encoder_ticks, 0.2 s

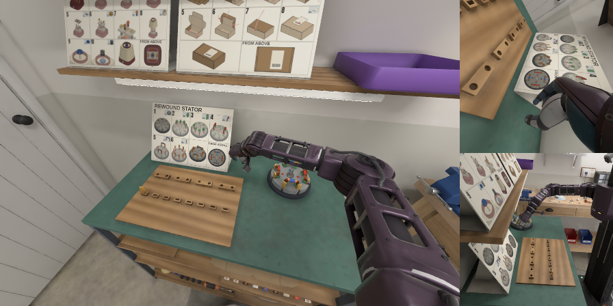R joints 82 38 -89 89 58 -50 3, 622 -115 968, 30 -27 -92, 64 77 -1, 13, tips 12 22 105, 12 57 106, 5 36 62, -8 34 55, -18 33 50. Torso joints 687. Base. Head -7 39. Camera 136 -13 1419, 77 -10 -63, -13 -99 0
2978,2485,1034,3058,2711,1482,2077,13,12,22,105,12,57,106,5,36,62,-8,34,55,-18,33,50,687,0,0,2048,1965,2496

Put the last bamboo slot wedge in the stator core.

2973,2397,1039,3041,2654,1446,2139,13,13,22,105,12,57,105,5,36,63,-8,34,55,-17,33,50,687,0,0,2048,1967,2497
